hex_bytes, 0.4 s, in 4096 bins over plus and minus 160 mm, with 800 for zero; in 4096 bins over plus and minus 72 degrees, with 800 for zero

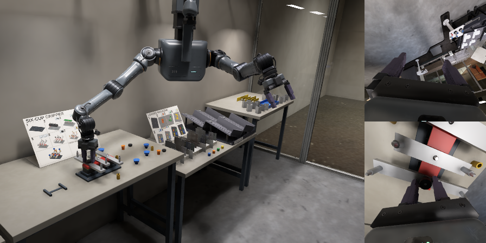R -482 714 1423, 0 100 -1, 99 0 -14, 38. L 492 301 1302, 45 83 -34, 88 -36 29, 94. Base. Camera 1658, 2 31 95, 100 -5 0

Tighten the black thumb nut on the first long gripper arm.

7F87FD8048008007F8FFF800800800800800800000800800800
